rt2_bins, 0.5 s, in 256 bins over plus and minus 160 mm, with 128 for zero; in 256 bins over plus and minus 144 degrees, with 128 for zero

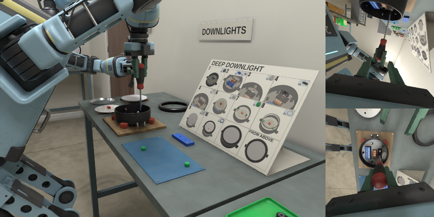R 426 -74 208, 1 1 -100, 93 36 1, 29. L 445 41 205, -22 -97 0, 97 -22 0, 46. Base. Camera 142 -955 335, 38 88 -28, 92 -39 1

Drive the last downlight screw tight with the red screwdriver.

0 128 128 138 128 128 148 254 128 128 128 128 128 128 148 128 128 128
